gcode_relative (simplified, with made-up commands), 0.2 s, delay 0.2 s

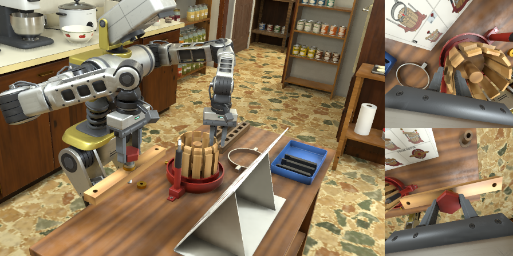R 386 -393 278, 0 0 -100, -3 -100 0, 48. L 458 15 154, 0 0 -100, -88 -47 0, 28. Base. Camera 891 -1066 764, -40 81 -44, 88 47 7

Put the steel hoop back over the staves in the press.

T1 G91 G1 X0.0 Y0.0 Z0.0 A0.0 B0.0 C0.0 S37.9
T2 G91 G1 X1.0 Y2.7 Z24.4 A0.0 B0.1 C-0.5 S31.8
